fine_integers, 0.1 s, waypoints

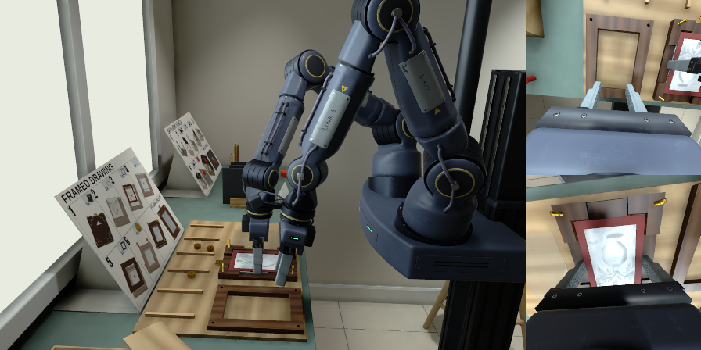R 453 58 31, 0 0 -100, 1 100 0, 104. L 401 250 103, 20 3 -98, 0 -100 -3, 46. Base. Camera 422 1007 549, 3 -95 -30, -100 -3 2
45311,5760,3114,-224,-31406,67,10431,40126,25014,10259,-30966,32,-3181,4579,0,0,0

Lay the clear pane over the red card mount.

45305,5758,3085,-93,-31430,47,11000,40155,24963,10304,-30968,30,-3178,4579,31,27,-6
